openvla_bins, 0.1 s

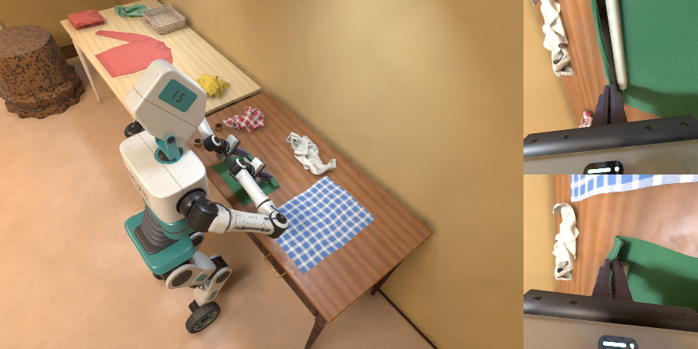R 33 11 1673, 54 15 83, -60 76 25, 6. L -84 -106 1767, 55 13 82, -59 76 27, 2. Base. Camera 2118, 3 -64 -77

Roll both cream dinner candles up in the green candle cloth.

128 128 128 128 128 128 11 128 128 128 128 128 128 6 128 128 128
